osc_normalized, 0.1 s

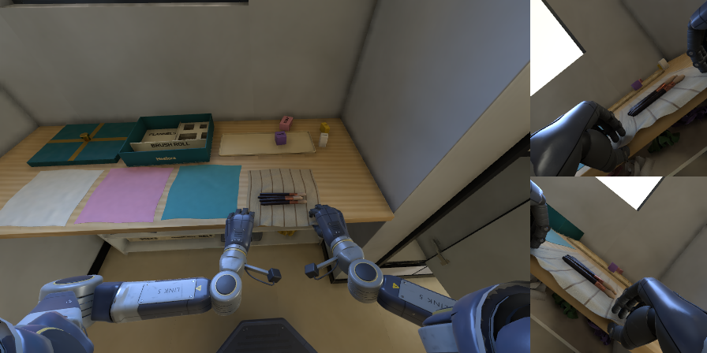R 429 -180 847, 58 8 -81, 80 11 59, 14, tips 16 31 124, 21 61 125, 4 60 125, -13 59 122, -28 62 109. L 430 28 846, 62 -9 -78, -77 11 -63, 14, tips 15 -32 125, 21 -61 125, 4 -60 125, -13 -60 121, -28 -62 109. Base. Camera 111 -5 1416, 67 -4 -74, -5 -100 0

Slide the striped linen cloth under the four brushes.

[-0.006, 0.000, 0.004, 0.001, 0.008, 0.000, 0.86, -0.003, 0.013, 0.000, 0.000, -0.007, 0.000, 0.000, -0.008, 0.000, 0.000, -0.013, 0.000, 0.000, -0.012, 0.000, -0.007, 0.002, 0.007, 0.001, 0.008, 0.000, 0.87, 0.000, -0.010, 0.000, 0.000, 0.007, 0.000, 0.000, 0.014, 0.000, 0.000, 0.011, 0.000, -0.003, 0.008, 0.000, 0.000, 0.000, 0.000]
